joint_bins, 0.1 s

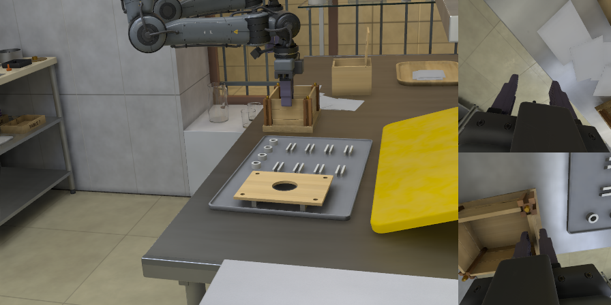R joints -1 0 -8 93 1 -93 24, 424 -189 89, 0 0 -100, -29 -96 0, 19. L joints 1 -1 8 100 -6 -101 20, 436 289 142, 0 0 -100, 38 -92 0, 56. Torso joints 658. Base. Camera 264 -1773 523, -1 94 -34, 100 -2 -7

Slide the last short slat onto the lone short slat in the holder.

128 128 128 128 128 128 128 70 128 128 128 128 128 128 128 152 128 128 128 128
